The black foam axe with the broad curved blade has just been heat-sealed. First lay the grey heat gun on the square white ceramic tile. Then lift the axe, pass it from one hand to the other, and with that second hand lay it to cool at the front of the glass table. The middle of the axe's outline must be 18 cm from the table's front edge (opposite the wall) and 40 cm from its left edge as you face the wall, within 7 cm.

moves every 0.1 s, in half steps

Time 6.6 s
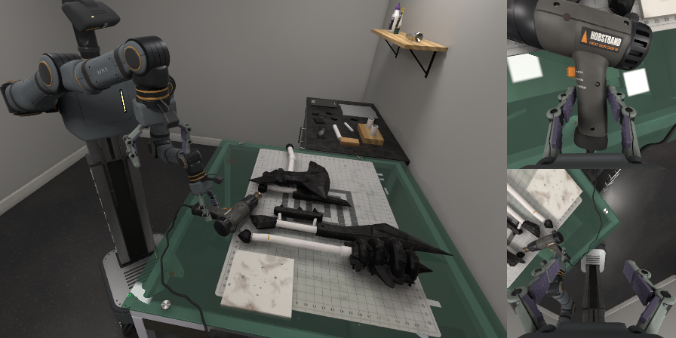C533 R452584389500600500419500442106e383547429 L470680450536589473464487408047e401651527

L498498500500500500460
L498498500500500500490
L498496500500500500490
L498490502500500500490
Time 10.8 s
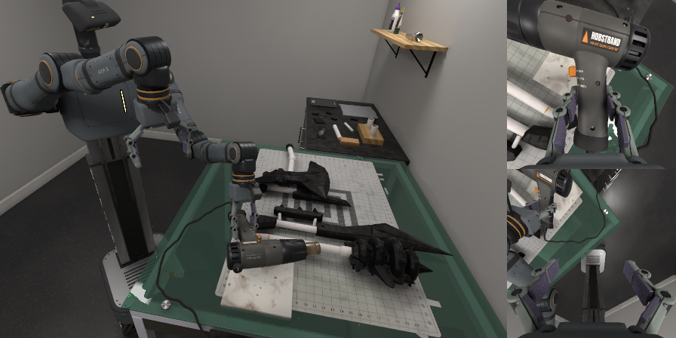C533 R453584389500600500419500442106e383546429 L502647392504590457408487463043e451620478

L499584460494516494500
L495580478
L494572492496504496500
L494566498
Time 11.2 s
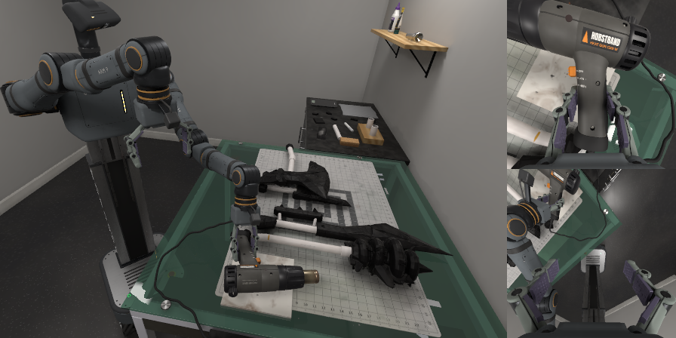C533 R453584389500600500419500442106e383546429 L503662386502590456405487470043e451617476

L494556500
L496548500
L496540500
L496532502
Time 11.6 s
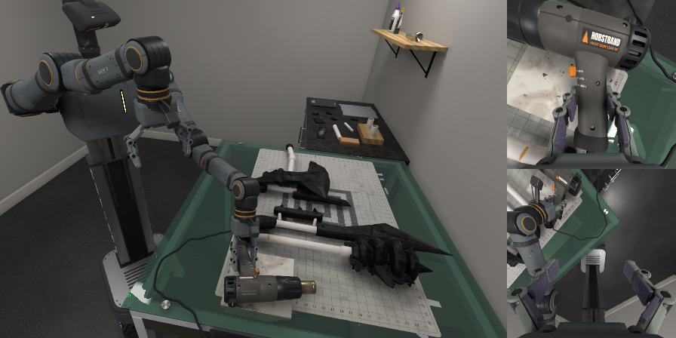C533 R453584389500600500419500442106e383546429 L503673386501590457405487471043e451617476

L494520502
L494510502
L496502502
hold
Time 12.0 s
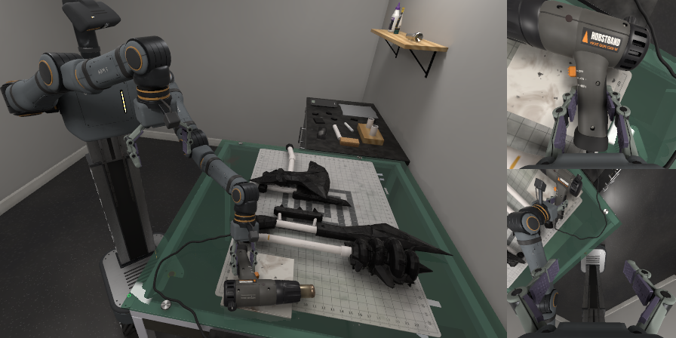C533 R452584389500600500419500442106e383546429 L503676386502590456405487471043e451617476

hold
hold
L496498502500500502533
hold
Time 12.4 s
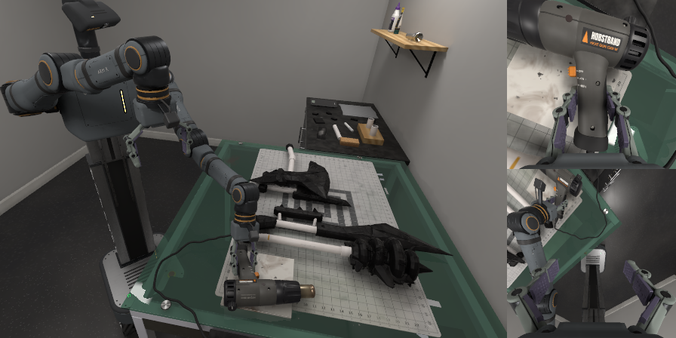C533 R452584389500600500419500442106e383547429 L503676386501589455405486471044e451617476

L496498504
L496496504
L496492504
L496482502
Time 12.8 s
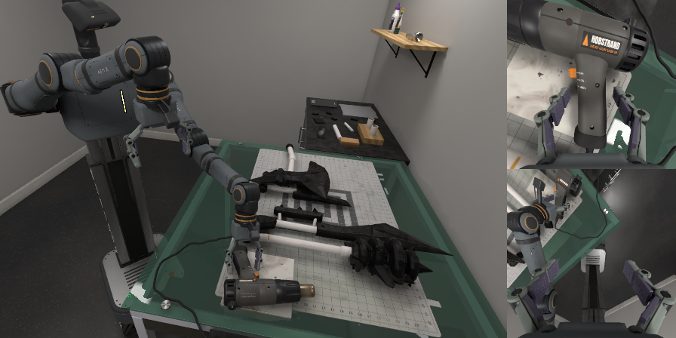C533 R452584389500600500419500442106e383547429 L503676386501589455405486471076e452616476

L498466504
L502448506
L508434512
L513428522502500500500
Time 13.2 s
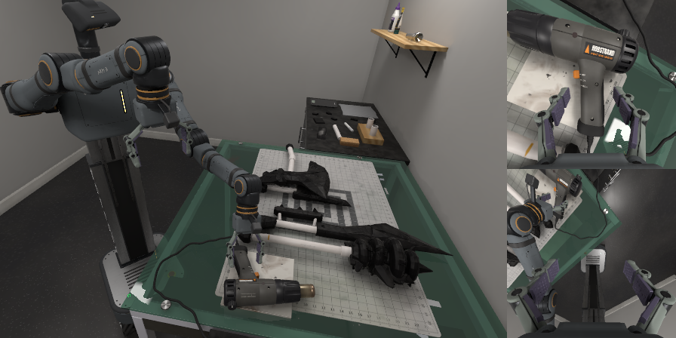C533 R452584389500600500419500442106e383547429 L504668387501589455405486471076e452617476

L519434542504502500500
L528442563506502500500
L538456591508504500500
L543466609510506500500
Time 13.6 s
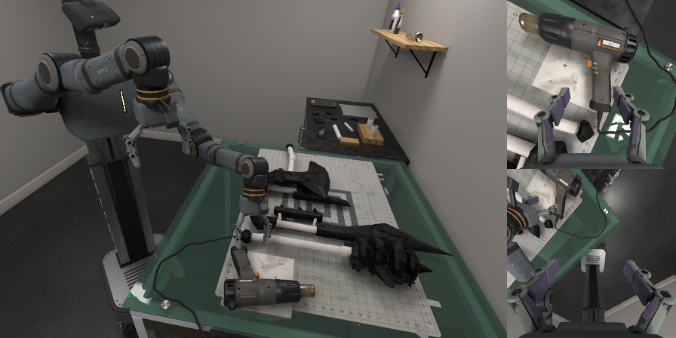C533 R452584389500600500419500442106e383547429 L509658398501591458405488471076e455619481

L547474619512508502500
L549476623512508502500
L551478623514508502500
L551478623516508500500
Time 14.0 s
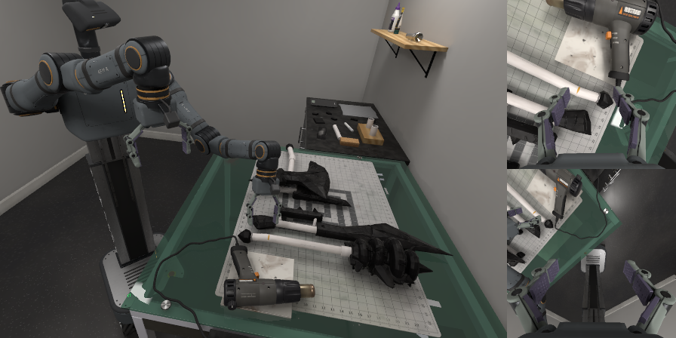C533 R452584389500600500419500442106e383547429 L517655416499593463404489475076e462622493

L551478623518508500500
L551478625518510500500
L551480625520510499500
L553482627522512499500
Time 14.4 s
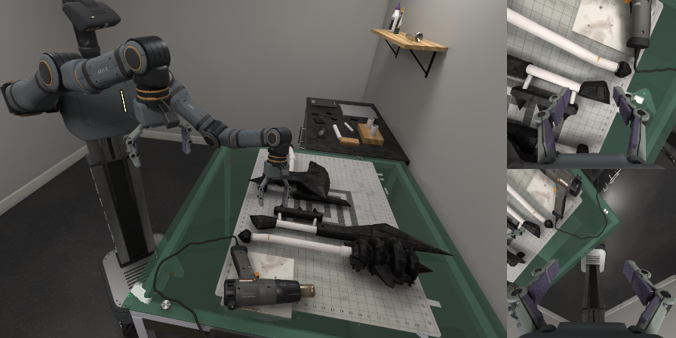C533 R452584389500600500419500442106e383547429 L527651439498597474402492479076e468620504

L553484625524512497500
L551484625526514497500
L549486627528514495500
L547488629530516495500
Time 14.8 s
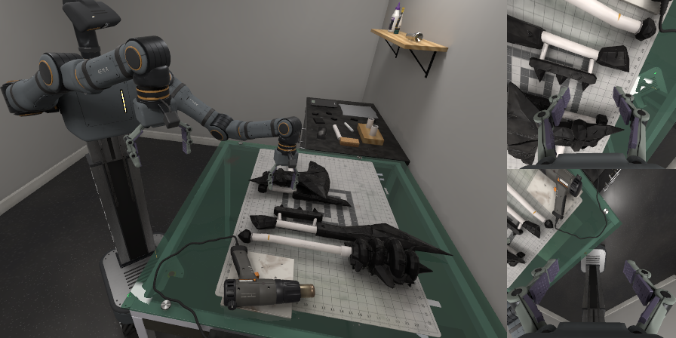C533 R452584389500600500419500442106e383547429 L537649460498599489401497487076e474616512

L545494629534518493500
L543496631536518493500
L539500631538520491500
L537502633538520489500
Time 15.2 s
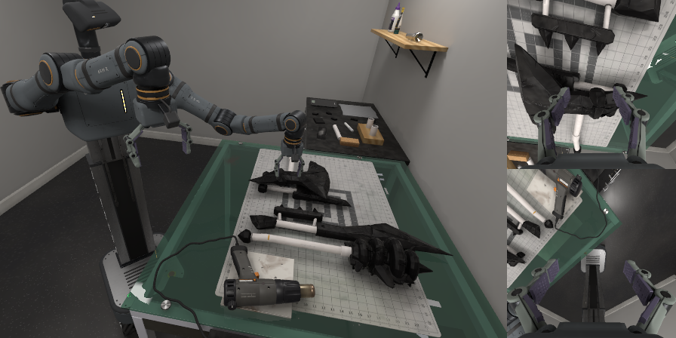C533 R452584389500600500419500442106e383547429 L544649482502600509400502498076e476613519

L531504635540522487500
L527506633538520487500
L521506625536520487500
L517506610530516489500
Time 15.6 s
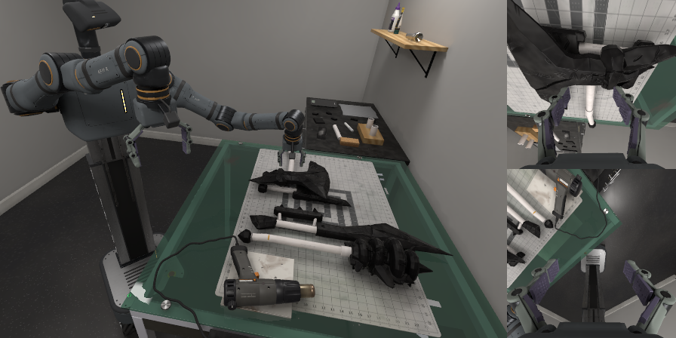C533 R452584389500600500419500442106e383547429 L549650502510596527401508510076e476614530

L510504584524512491500
L505502556516508494500
L501500530
L496498512504502498500
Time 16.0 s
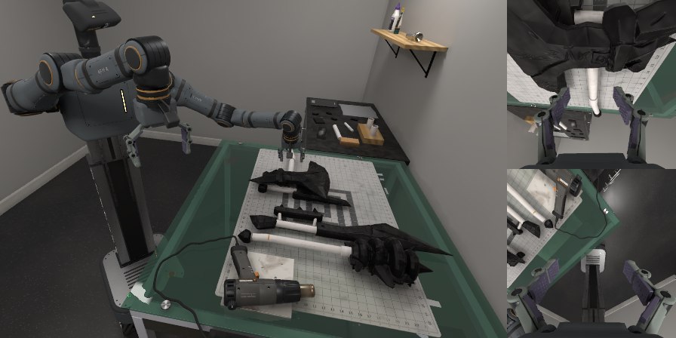C533 R452584389500600500419500442106e383547429 L551651513516592536402511517076e475613538

hold
hold
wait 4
L494498502
hold
